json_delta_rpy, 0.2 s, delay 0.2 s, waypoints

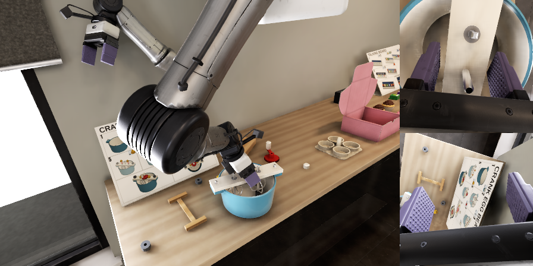R 526 -48 494, 27 42 -87, 83 -56 -1, 94. L 100 70 110, -43 -13 -89, -29 96 0, 62. Base. Camera 199 647 555, 6 -90 -44, -99 -1 -11

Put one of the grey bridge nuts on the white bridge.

{"right": {"position": {"x": -0.6, "y": -0.5, "z": 0.0}, "rotation": {"roll": -0.1, "pitch": -0.4, "yaw": 0.0}}, "left": {"position": {"x": 2.4, "y": 0.6, "z": 28.6}, "grip": 0.51}, "base": {"forward": -0.4, "left": -0.2, "turn_left": 0.0}}
